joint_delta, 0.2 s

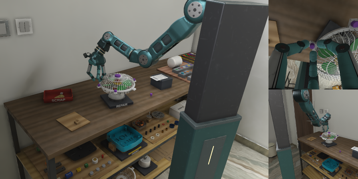R joints -32 34 73 35 -87 122, 481 325 989, 0 0 -100, 9 -100 0, 21, tips 0 -19 152, 16 9 152, -17 10 153. Torso joints 803. Base. Camera -718 627 1530, 82 -37 -44, -38 -92 7

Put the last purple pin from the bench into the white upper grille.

R528479583497453541501t500500500i500500500m500500500 B500500500
